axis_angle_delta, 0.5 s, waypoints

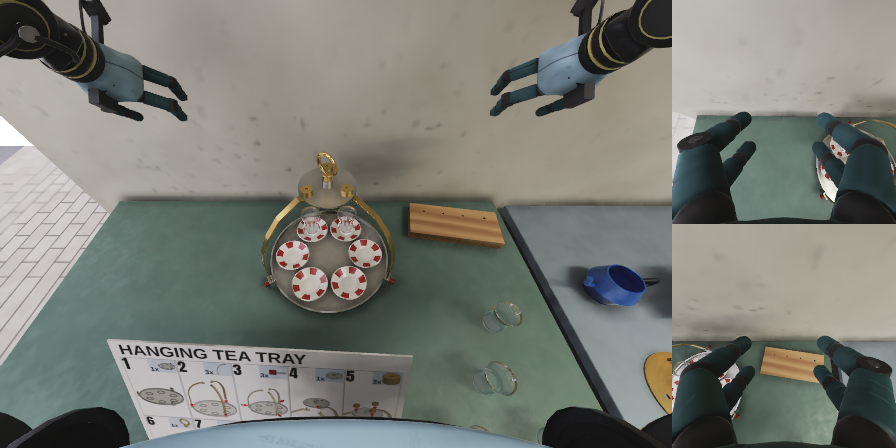R 580 -331 419, 65 1 -76, 1 -100 -1, 68, tips 19 -42 131, 19 42 131, -19 42 131, -19 -42 131. L 580 328 409, 65 0 -76, 0 -100 0, 68, tips 18 42 131, 19 -42 131, -19 -40 131, -19 41 132. Base. Head 0 52. Camera 129 3 637, 61 0 -79, 0 -100 0

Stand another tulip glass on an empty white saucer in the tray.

right position: 0.0 -0.1 -0.1; gripper: 6.8; thumb: 0.0 0.0 0.0; index: 0.0 0.0 0.0; middle: 0.0 0.0 0.0; ring: 0.0 0.0 0.0
left position: 0.0 -0.1 0.0; rotation: 0.43 0.51 0.75 0.1; gripper: 6.8; thumb: 0.0 0.0 0.0; index: 0.0 0.0 0.0; middle: 0.0 -0.1 0.0; ring: 0.0 0.0 0.0
base: -3.8 -11.4 -0.2
